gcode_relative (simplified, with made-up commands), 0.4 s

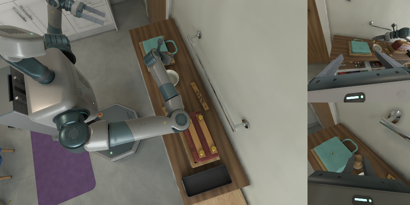R 638 136 160, 58 42 -70, 59 -81 0, 29. L 325 459 295, 78 -37 -50, -17 -90 40, 128. Base. Camera 356 -437 1015, 7 34 -94, 93 -37 -6

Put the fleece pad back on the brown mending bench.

T1 G91 G1 X-8.3 Y-90.0 Z24.6 A0.1 B-0.2 C3.3 S20.1
T2 G91 G1 X0.0 Y-0.3 Z0.1
